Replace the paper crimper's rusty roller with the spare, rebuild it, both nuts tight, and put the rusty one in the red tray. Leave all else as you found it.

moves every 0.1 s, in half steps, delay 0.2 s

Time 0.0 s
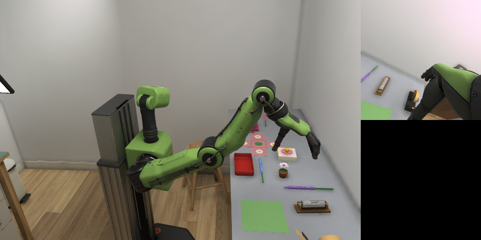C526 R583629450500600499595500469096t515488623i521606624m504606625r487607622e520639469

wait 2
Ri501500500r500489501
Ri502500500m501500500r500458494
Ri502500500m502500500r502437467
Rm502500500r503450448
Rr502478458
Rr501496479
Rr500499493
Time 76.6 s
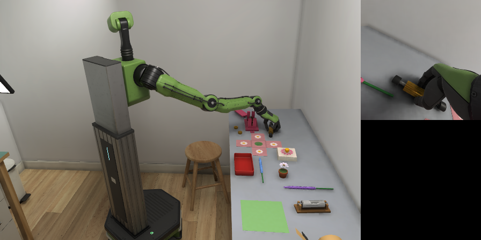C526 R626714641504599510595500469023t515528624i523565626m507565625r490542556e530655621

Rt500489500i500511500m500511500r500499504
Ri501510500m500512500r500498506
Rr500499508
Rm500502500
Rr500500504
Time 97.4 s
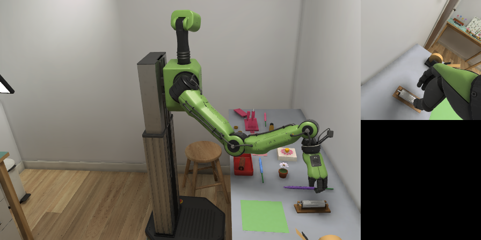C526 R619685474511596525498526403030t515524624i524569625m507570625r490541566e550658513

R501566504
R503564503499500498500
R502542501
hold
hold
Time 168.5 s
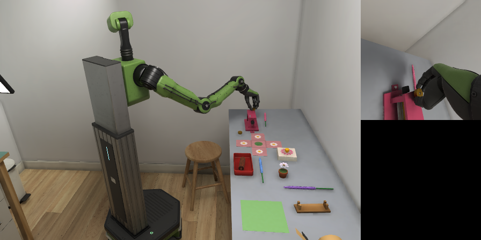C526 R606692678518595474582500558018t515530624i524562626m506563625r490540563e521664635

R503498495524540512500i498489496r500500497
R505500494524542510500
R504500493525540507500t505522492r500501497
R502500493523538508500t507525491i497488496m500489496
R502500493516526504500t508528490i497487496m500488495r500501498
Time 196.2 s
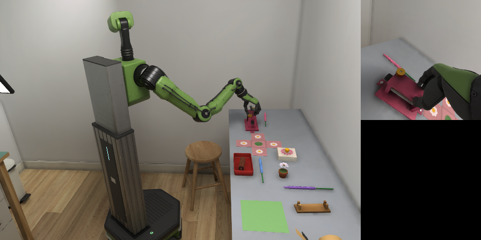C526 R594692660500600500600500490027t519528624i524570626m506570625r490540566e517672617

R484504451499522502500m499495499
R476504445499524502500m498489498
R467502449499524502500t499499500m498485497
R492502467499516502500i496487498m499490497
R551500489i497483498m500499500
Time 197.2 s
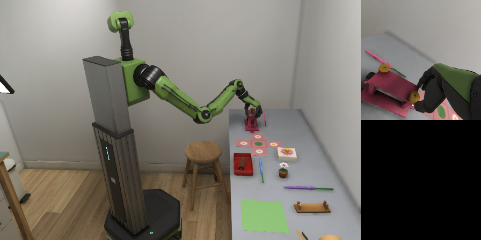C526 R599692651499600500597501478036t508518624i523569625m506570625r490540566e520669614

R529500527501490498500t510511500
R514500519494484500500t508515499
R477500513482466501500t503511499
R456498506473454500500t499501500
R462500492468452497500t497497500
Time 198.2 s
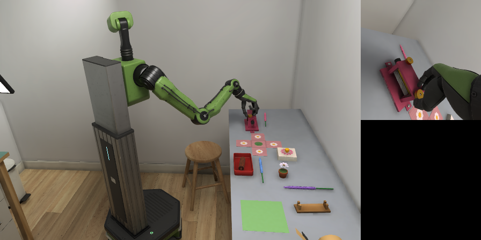C526 R596692654509596472595500530031t515524624i523570625m506570625r490540566e517672615

R501502502
hold
hold
Rt500504500i501498500m500496500
Ri500497500m500495500
Rt500504500i500497500m500495500
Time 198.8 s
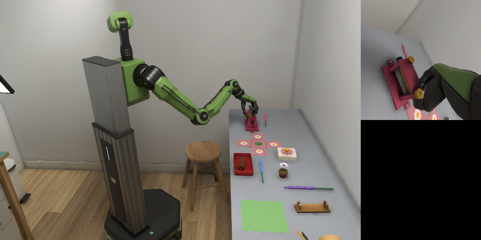C526 R596692654509595471595500531030t515524624i523569625m506569625r490540566e517672615

Rt500504500i500496500m500495500
Rt500499500m500495500
Ri500496500m501500500
Ri500496500m500500499
Ri500496500
Ri500496500
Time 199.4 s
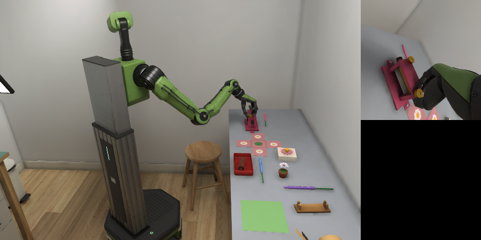C526 R596692654509595471595500531023t515526624i524563625m506564625r490540566e517672615

Rt501511498i499496499m500494498r500500499
Rt502522494i499491497m500489496r500500497
Rt503530488i498486494m499485493
R499502498502502499500t503529489m499486494r500500497
R499502498509516502500t503529489i498485495m499484494r500500497
R501500496518532503500
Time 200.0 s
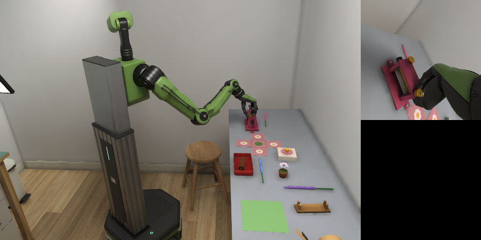C526 R596692654509595472595500531018t515530624i524562625m506563625r490540562e517673615

R503502495522540504500m500484493r500500497
R501502496524540503500
R500502494523540502500t506529489r500501497
R500502494523540500500
R500502494515526500500
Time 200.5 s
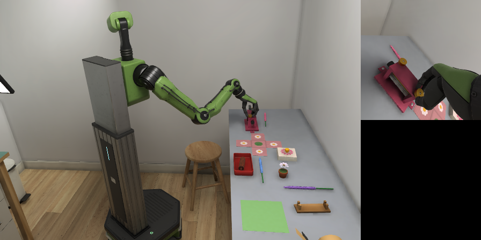C526 R596692654501599489600499500017t512530624i525560625m506563625r490540558e518671614

Rr500501499
R499502498
hold
R499502498502502499500t508529489r500501499
R499502496510516499500
R498502494520532496500
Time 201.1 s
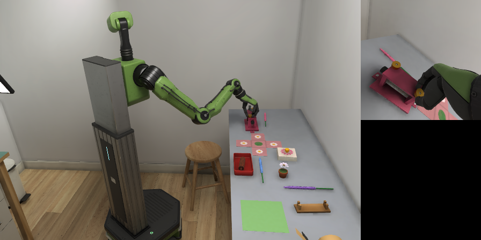C526 R596692654500600495599500489017t513530624i525561625m506563625r490542556e518671614

R498502492525540493500
R496502493528542490500
R496502493532542487500
R494502493533538484500i496485494
R496500493522526489500
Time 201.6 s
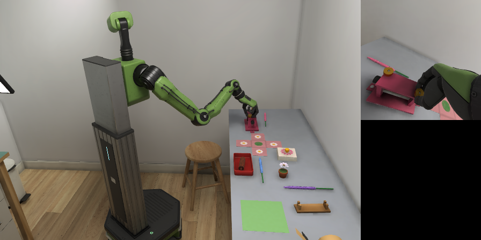C526 R596692653507599514592499461016t515530624i525561625m506562625r490543556e517673610

R497500497509512495500
hold
hold
Rt505522492i497488495m499488495
Rt502508498i499496499m500496499
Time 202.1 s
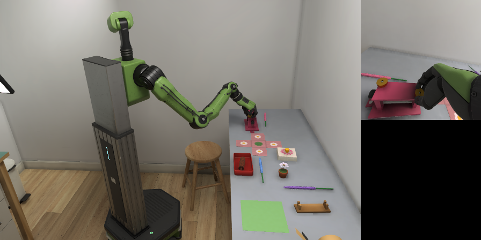C526 R596692653516595525585500448017t515530624i525561625m506563625r490543556e515674607

Rt500499500i500501500m500501500
Rt500498500i500502500m500502500
R499500498t500497500i500503500m500503500
Rt500496500i500503500m500504500
Rt500491500i500511499m500508500r500498504
Rt500493500i498509499r500497506
Ri498506500r500498508
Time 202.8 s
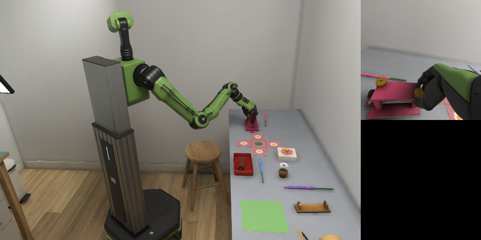C526 R595692653516596525585500447026t515525624i526566626m506568625r490543556e515674607

Rt500499500
Rr500500504
Ri500499500
hold
hold
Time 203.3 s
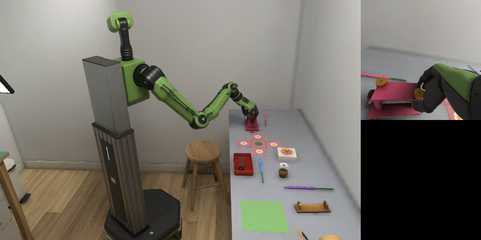C526 R595692653516595525585500447039t514520624i524573625m506573625r490540565e515674607

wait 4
R499500502500500500500
hold
hold
R500500500
hold
R500500500496496501500
R503500503478476509500
R506498507461454517500
R507498510455442517500
R503500510458438512500
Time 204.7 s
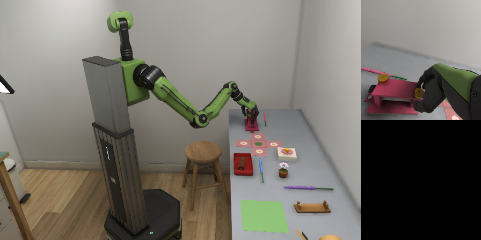C526 R596692653507599514593499462039t514520624i524573625m506573625r490540565e517673610

R500500508460438507500
R498498507463440502500
R498498507464438498500
R496500507467442495500
R497500505478464496500
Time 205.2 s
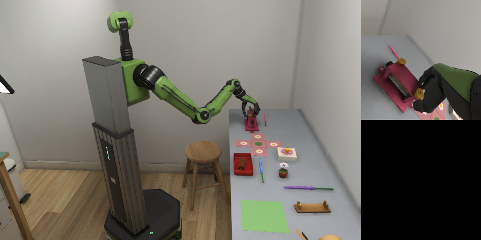C526 R596692654503598479599500516039t514520624i524573625m506573625r490540565e518672615

R498502501491486498500
R500502500
hold
Rt501504500i500496500m500497500
Ri500495500m500496500
Rt500504500i500495500m500496500
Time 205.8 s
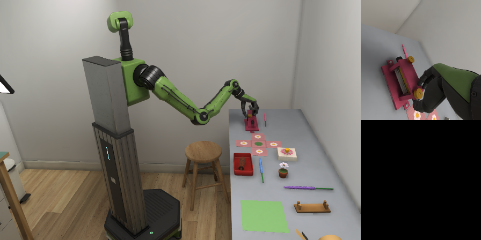C526 R596692654510595471595500532037t515520624i524573625m506573625r490540565e517672614

Rt500504500i500495500m500496500
Ri500495500m500496500
Rt500504500i500494500m500496500
Rt500504500i500494500m500496500
Rt500504500i500494500m500496500
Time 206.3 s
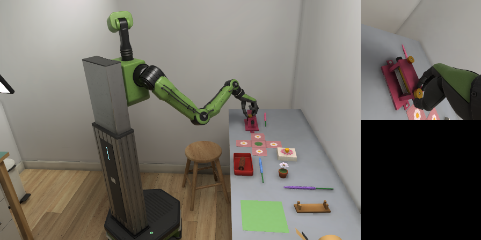C526 R596692654510595471595500532024t515526624i524565626m506566625r490540565e517672614

Rt500499500i500498499m500496500
Rt500501500i500497499m501500500
Rt501515496i499491497m500495498r500501499
Rt503529490i498485495m499489495r500500497
R498502501502502499500t504538483i496480492m499483491
R499502498509516502500t504536484m499484492r500500497
R503502497518530505500i496480492m500483492r500500497
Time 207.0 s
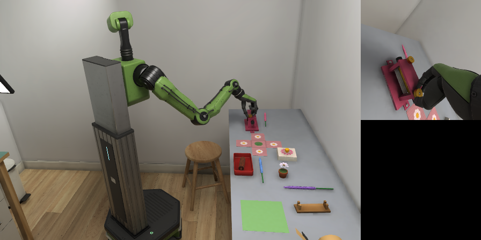C526 R596692654510595471595500531018t515530624i525562625m506562625r490540564e517673614

R503500495523540506500
R502500493524542503500r500500497
R502502493523542502500t508536484i498481493
R500502492523538500500t510536483r500501497
R498502494515526500500
